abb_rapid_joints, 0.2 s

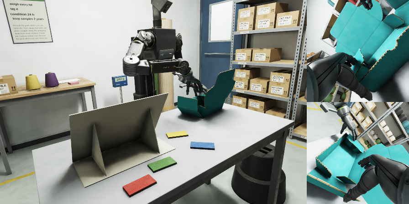R joints 36 59 -55 119 69 -56 -26, 424 -166 969, 10 -8 -99, 30 95 -5, 81, tips 13 -10 103, 18 89 104, 3 89 105, -11 90 102, -23 87 86. L joints -8 30 -52 120 -44 -60 58, 370 88 878, 42 10 -90, -90 20 -39, 81, tips 13 11 103, 18 -88 104, 4 -89 105, -10 -91 102, -24 -88 86. Torso joints 842. Base. Camera 959 -1264 1281, -59 75 -29, 80 60 -5
T_ROB_R: MoveAbsJ [35.5,58.8,-55.1,119.1,68.5,-55.8,-25.6], vmax, fine, tool0;
T_ROB_R: g_MoveTo 80.6;
T_ROB_R: Set_thumb [13.1,-10.4,103.1];
T_ROB_R: Set_index [17.6,89.0,104.3];
T_ROB_R: Set_middle [3.2,89.5,105.1];
T_ROB_R: Set_ring [-10.8,90.3,101.9];
T_ROB_R: Set_little [-23.4,86.7,86.4];
T_ROB_L: MoveAbsJ [-8.3,30.2,-51.9,120.3,-44.1,-60.1,58.5], vmax, fine, tool0;
T_ROB_L: g_MoveTo 80.6;
T_ROB_L: Set_thumb [12.7,10.6,103.2];
T_ROB_L: Set_index [17.6,-88.4,104.0];
T_ROB_L: Set_middle [3.6,-89.3,105.0];
T_ROB_L: Set_ring [-10.0,-90.5,101.9];
T_ROB_L: Set_little [-23.7,-88.0,85.6];
Set_torso [842.0];
Set_base [0.0,0.0,0.0];

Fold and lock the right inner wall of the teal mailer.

T_ROB_R: MoveAbsJ [38.4,56.5,-56.0,121.8,61.5,-62.2,-18.2], vmax, fine, tool0;
T_ROB_R: Set_thumb [13.7,-10.7,103.0];
T_ROB_R: Set_index [17.3,88.6,104.1];
T_ROB_R: Set_middle [3.3,89.3,104.9];
T_ROB_R: Set_ring [-10.8,90.4,101.9];
T_ROB_R: Set_little [-23.5,88.0,86.2];
T_ROB_L: MoveAbsJ [-8.2,29.5,-52.3,119.9,-44.0,-61.1,57.6], vmax, fine, tool0;
T_ROB_L: g_MoveTo 71.3;
T_ROB_L: Set_thumb [12.7,10.8,103.7];
T_ROB_L: Set_index [18.3,-75.6,106.8];
T_ROB_L: Set_middle [3.4,-89.2,105.6];
T_ROB_L: Set_ring [-10.0,-90.5,101.8];
T_ROB_L: Set_little [-22.9,-88.1,85.5];
Set_base [0.0,0.2,0.0];
